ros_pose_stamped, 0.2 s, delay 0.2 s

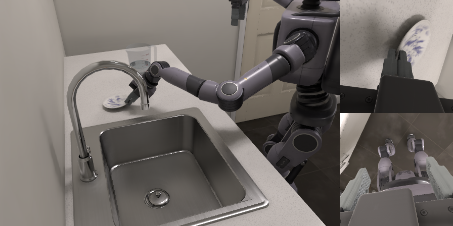R 341 3 1183, 0 0 -100, 0 -100 0, 94. L 636 472 937, 66 15 -74, 72 17 68, 5. Camera -22 1322 1549, 41 -74 -54, -88 -47 -3
right_pose: {position: {x: 0.3414, y: 0.0030, z: 1.1831}, orientation: {x: -1.000, y: 0.000, z: 0.000, w: 0.000}}
right_gripper: {position: 0.0940}
left_pose: {position: {x: 0.6361, y: 0.4717, z: 0.9369}, orientation: {x: 0.577, y: 0.732, z: 0.283, w: 0.227}}
left_gripper: {position: 0.0052}

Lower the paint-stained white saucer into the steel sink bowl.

right_pose: {position: {x: 0.3413, y: 0.0030, z: 1.1831}, orientation: {x: -1.000, y: 0.000, z: 0.000, w: 0.000}}
left_pose: {position: {x: 0.6344, y: 0.4717, z: 0.9420}, orientation: {x: 0.577, y: 0.733, z: 0.281, w: 0.226}}
left_gripper: {position: 0.0000}
